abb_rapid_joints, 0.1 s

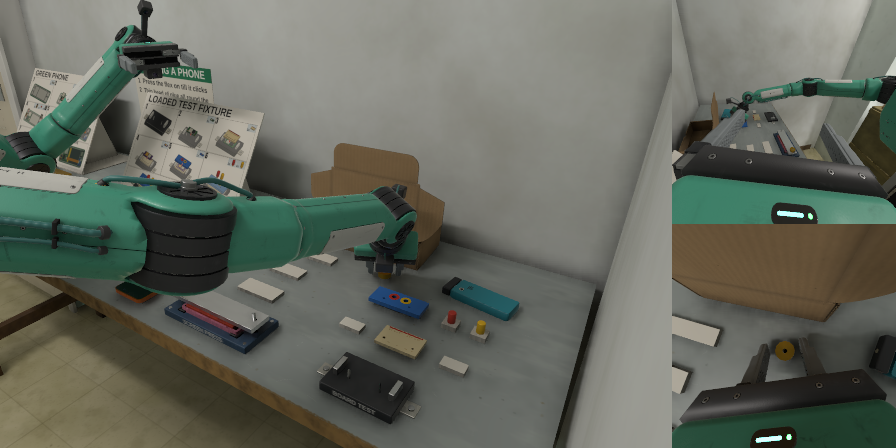R joints 76 25 -92 41 -68 47 -43, 864 -235 23, 38 42 -82, 74 -68 0, 43. L joints 46 32 -12 96 118 -80 134, 605 174 380, -1 -100 -8, -100 1 -2, 110. Torso joints 620. Camera 317 -842 517, 52 73 -44, 82 -57 1
T_ROB_R: MoveAbsJ [76.4,25.2,-92.3,40.8,-68.2,47.1,-43.2], vmax, fine, tool0;
T_ROB_R: g_MoveTo 43.3;
T_ROB_L: MoveAbsJ [46.3,31.6,-12.2,95.7,118.1,-80.2,134.2], vmax, fine, tool0;
T_ROB_L: g_MoveTo 110.0;
Set_torso [619.5];

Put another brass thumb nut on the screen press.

T_ROB_R: MoveAbsJ [76.4,25.1,-92.3,40.7,-68.2,47.2,-43.2], vmax, fine, tool0;
T_ROB_R: g_MoveTo 3.3;
